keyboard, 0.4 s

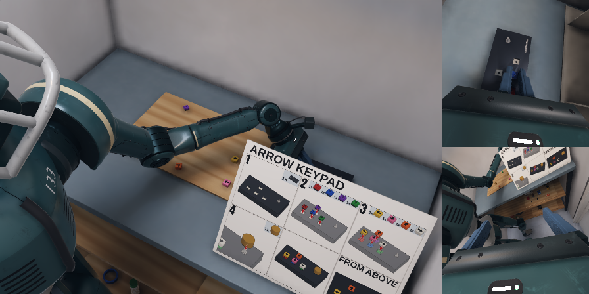R -109 673 142, 20 55 81, 83 35 -43, 110. L 265 1008 851, 61 72 -31, -46 0 -89, 14. Base. Camera 1852, 2 73 68, 100 -2 0

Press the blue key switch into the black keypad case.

L> f7 x14
